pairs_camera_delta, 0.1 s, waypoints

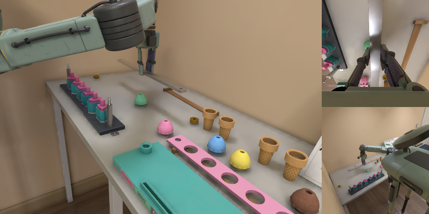R -61 -147 889, -6 91 40, 83 -18 53, 25. Base. Camera 370, 6 -91 -41

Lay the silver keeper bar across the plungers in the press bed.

position x=-30 y=-4 z=-6 rotation rx=+0.0 ry=+1.1 rz=+1.2 grip=-25 | base forward=+1 left=+0 turn_left=+0.0
